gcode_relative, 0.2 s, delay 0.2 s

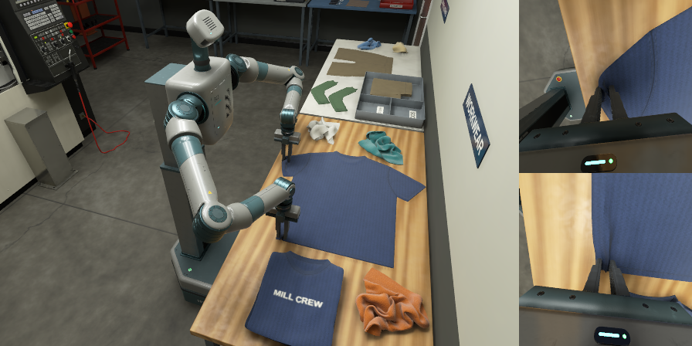R 473 -255 834, 0 0 -100, 100 0 0, 19. L 345 254 834, 0 0 -100, 100 1 0, 19. Base. Camera 719 -1170 1941, -27 73 -63, 94 33 -2

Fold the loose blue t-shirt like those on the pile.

T1 G91 G1 X2.3 Y0.0 Z-1.0 A-0.1 B-0.1 C0.1 S9.5
T2 G91 G1 X1.8 Y0.2 Z-0.9 A-0.1 B-0.1 C-0.1 S9.2
